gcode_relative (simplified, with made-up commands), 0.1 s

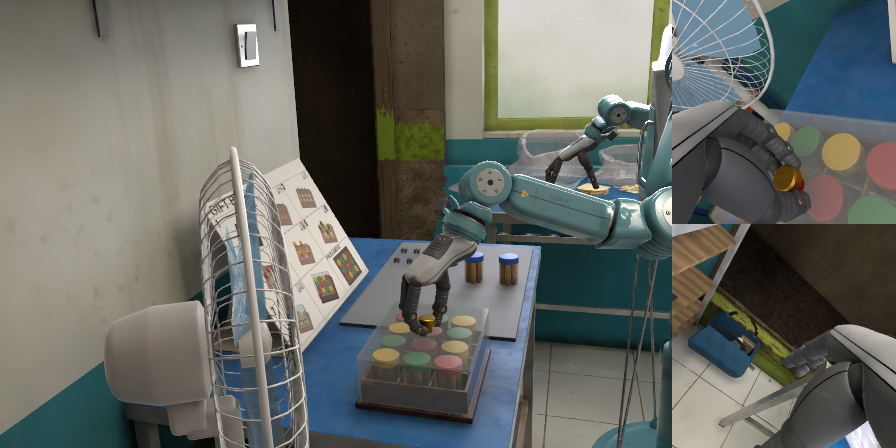R 316 -333 869, -6 0 -100, 100 0 -6, 96, tips 15 -12 123, 21 106 124, 4 106 125. L 434 642 878, 3 -2 -100, -47 -88 0, 20, tips 15 -29 124, 24 -63 126, 6 -63 125. Base. Camera 160 1509 1300, 41 -87 -28, -91 -41 -6

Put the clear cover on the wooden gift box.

T2 G91 G1 X0.0 Y0.0 Z4.4 A0.0 B0.0 C0.0 S26.9
T2 M100 (thumb) 0.1 3.3 -0.1
T2 M100 (index) 0.0 -3.6 -0.1
T2 M100 (middle) 0.0 -3.1 -0.1
